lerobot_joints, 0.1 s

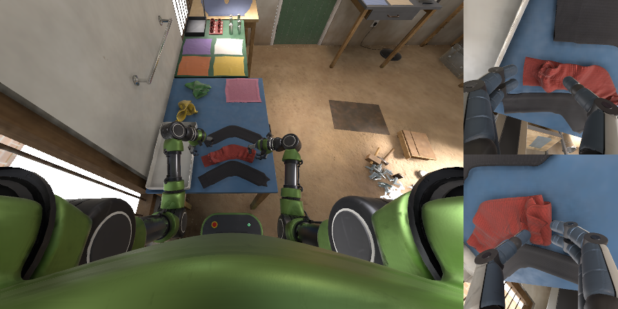R joints 6 -2 105 58 -86 107, 488 -126 807, 11 33 -94, -29 -89 -34, 29, tips 0 -24 146, 12 22 146, -12 22 146. L joints 2 1 114 39 -91 126, 497 152 852, 4 -8 -100, 47 -88 9, 66, tips 0 42 146, 12 -41 147, -12 -41 147. Torso joints 589. Base. Head 0 63. Camera 96 0 1575, 45 0 -89, 0 -100 0
{"right_j1.pos": 6.4, "right_j2.pos": -2.5, "right_j3.pos": 105.1, "right_j4.pos": 58.2, "right_j5.pos": -86.2, "right_j6.pos": 106.7, "right_grip.pos": 23, "right_thumb_x.pos": 0.0, "right_thumb_y.pos": -23.7, "right_thumb_z.pos": 145.8, "right_index_x.pos": 11.5, "right_index_y.pos": 21.9, "right_index_z.pos": 146.4, "right_middle_x.pos": -11.5, "right_middle_y.pos": 22.4, "right_middle_z.pos": 146.4, "left_j1.pos": 1.7, "left_j2.pos": 1.4, "left_j3.pos": 113.8, "left_j4.pos": 39.4, "left_j5.pos": -90.7, "left_j6.pos": 125.8, "left_grip.pos": 53, "left_thumb_x.pos": 0.0, "left_thumb_y.pos": 42.0, "left_thumb_z.pos": 145.5, "left_index_x.pos": 11.5, "left_index_y.pos": -41.4, "left_index_z.pos": 146.7, "left_middle_x.pos": -11.5, "left_middle_y.pos": -41.4, "left_middle_z.pos": 146.6, "t1.pos": 589.5, "forward.pos": 0.0, "left.pos": 0.0, "turn_left.pos": 0.0, "pan.pos": 0.0, "tilt.pos": 63.1}

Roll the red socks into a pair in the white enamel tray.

{"right_j1.pos": 7.2, "right_j2.pos": -2.8, "right_j3.pos": 102.2, "right_j4.pos": 59.9, "right_j5.pos": -85.1, "right_j6.pos": 103.3, "right_grip.pos": 23, "right_thumb_x.pos": 0.0, "right_thumb_y.pos": -23.6, "right_thumb_z.pos": 146.0, "right_index_x.pos": 11.5, "right_index_y.pos": 21.6, "right_index_z.pos": 146.0, "right_middle_x.pos": -11.5, "right_middle_y.pos": 22.6, "right_middle_z.pos": 146.3, "left_j1.pos": 1.7, "left_j2.pos": 1.4, "left_j3.pos": 113.8, "left_j4.pos": 39.4, "left_j5.pos": -90.7, "left_j6.pos": 125.8, "left_grip.pos": 52, "left_thumb_x.pos": 0.0, "left_thumb_y.pos": 42.3, "left_thumb_z.pos": 145.5, "left_index_x.pos": 11.5, "left_index_y.pos": -40.5, "left_index_z.pos": 146.7, "left_middle_x.pos": -11.5, "left_middle_y.pos": -40.5, "left_middle_z.pos": 146.6, "t1.pos": 589.5, "forward.pos": 0.1, "left.pos": 0.1, "turn_left.pos": 0.0, "pan.pos": 0.1, "tilt.pos": 63.0}
